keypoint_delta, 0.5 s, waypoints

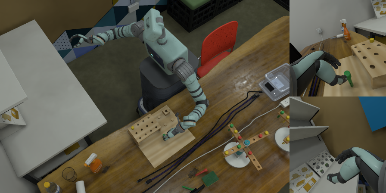R -550 1459 1283, -80 23 -55, -59 -15 80, 42, tips 13 12 104, 18 67 105, 3 67 105. L 96 1686 677, -39 89 21, 63 10 77, 31, tips 13 -18 104, 18 -61 105, 3 -61 105. Base. Camera 1809, -2 87 50, 100 3 0

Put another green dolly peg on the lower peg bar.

R500500500502501497497500504i500500500m500500500 L489530509497499496502500503t500499500i500501500m500501500 B500500500
